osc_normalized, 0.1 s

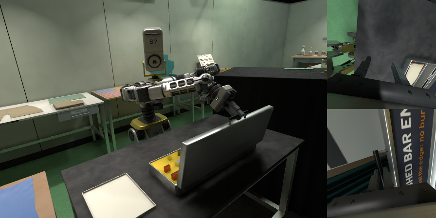R 733 -100 282, 83 -2 -55, -55 2 -83, 12. L 286 226 182, 14 -1 -99, 99 -3 14, 59. Base. Camera 1113 -765 557, -76 58 -31, 62 78 -6

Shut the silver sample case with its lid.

[-0.056, 0.002, 0.011, 0.000, 0.000, 0.000, 0.85, 0.000, 0.000, 0.000, 0.000, 0.000, 0.000, -0.07, 0.000, 0.000, 0.000]
